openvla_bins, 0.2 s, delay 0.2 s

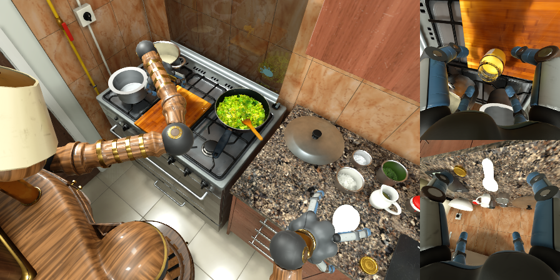R 355 278 782, 64 12 76, -6 -98 20, 195, tips 0 -110 179, 109 0 179, 0 109 179, -109 0 179. L -208 -254 1269, 16 35 92, 21 90 -38, 128, tips 0 74 179, 74 0 179, 0 -74 179, -74 0 179. Camera 1946, -1 -55 -83

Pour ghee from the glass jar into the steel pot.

128 128 128 128 128 128 255 128 128 128 128 128 128 128 128 128 128 128 128 129 136 142 127 127 128 136 128 123 128 123 128 128 128 133 128 133 128 128
